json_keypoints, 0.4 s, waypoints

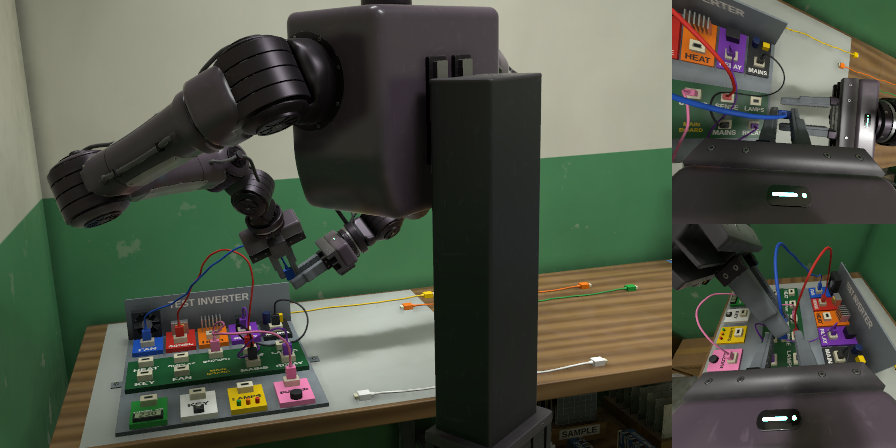R 396 -121 1009, 49 72 -50, 83 -56 1, 30. L 402 -105 1033, 20 -52 -83, -53 -77 35, 17. Base. Camera -612 840 1442, 66 -71 -23, -74 -67 -5
{"right": {"points": [337.6, -207.5, 1068.3, 375.6, -107.5, 1008.5, 416.8, -135.3, 1008.8]}, "left": {"points": [378.3, -42.8, 1133.2, 392.1, -119.1, 1039.9, 411.6, -90.8, 1026.8]}, "base": [0.0, 0.0, 0.000]}

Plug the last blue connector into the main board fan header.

{"right": {"points": [331.0, -286.0, 1079.5, 363.1, -194.9, 1004.0, 404.2, -222.8, 1004.2]}, "left": {"points": [404.9, 33.0, 1162.8, 431.7, -26.2, 1061.4, 442.8, -10.2, 1057.0]}}
